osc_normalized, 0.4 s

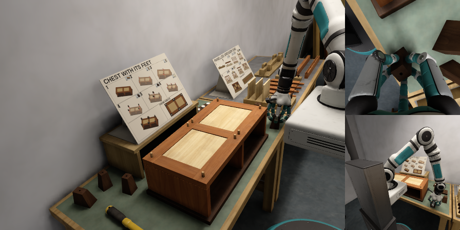R 365 -290 786, 8 15 -99, 29 -95 -12, 31, tips 0 -26 146, 22 -7 146, 9 20 145, -9 20 145, -24 -7 146. Base. Camera -43 878 1457, 63 -63 -46, -74 -66 -11

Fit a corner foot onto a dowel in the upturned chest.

[0.004, 0.005, 0.149, 0.000, 0.000, 0.000, 0.80, 0.000, 0.000, 0.000, 0.003, -0.002, 0.001, 0.020, -0.004, 0.007, -0.024, -0.010, 0.001, 0.000, 0.000, 0.000, 0.000, 0.000, 0.000]
